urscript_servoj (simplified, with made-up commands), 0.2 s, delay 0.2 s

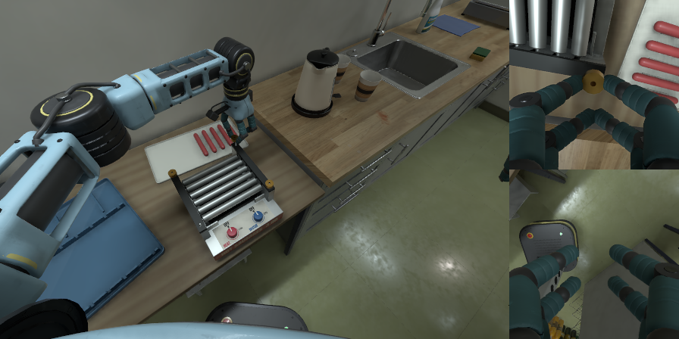R joints 79 94 -50 122 107 -113 125, 329 -389 1068, 0 0 -100, -5 -100 0, 28, tips 18 -22 131, 19 22 131, -19 22 131, -19 -22 131. L joints 84 13 -88 55 -95 88 90, 587 87 882, -1 0 -100, 66 75 0, 14, tips 19 14 130, 19 -16 131, -19 -4 127, -19 6 127. Torso joints 655. Base. Camera 127 3 1346, 58 5 -81, 8 -100 0
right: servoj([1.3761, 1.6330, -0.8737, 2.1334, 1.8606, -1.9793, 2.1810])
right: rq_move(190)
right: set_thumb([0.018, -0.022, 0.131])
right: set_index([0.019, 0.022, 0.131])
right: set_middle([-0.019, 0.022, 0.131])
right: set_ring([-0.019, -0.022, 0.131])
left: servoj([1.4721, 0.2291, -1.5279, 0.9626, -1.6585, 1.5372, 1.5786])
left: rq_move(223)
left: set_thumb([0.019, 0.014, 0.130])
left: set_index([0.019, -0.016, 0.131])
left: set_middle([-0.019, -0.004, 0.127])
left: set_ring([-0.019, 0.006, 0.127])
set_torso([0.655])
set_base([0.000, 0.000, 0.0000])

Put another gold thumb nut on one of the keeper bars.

right: servoj([1.3759, 1.6335, -0.8741, 2.1326, 1.8611, -1.9784, 2.1799])
left: servoj([1.4629, 0.2236, -1.5320, 0.9565, -1.6661, 1.5207, 1.5786])
left: rq_move(255)
left: set_thumb([0.019, -0.007, 0.120])
left: set_index([0.018, 0.020, 0.108])
left: set_middle([-0.019, 0.017, 0.113])
left: set_ring([-0.019, -0.016, 0.113])
set_base([0.000, 0.000, 0.0001])
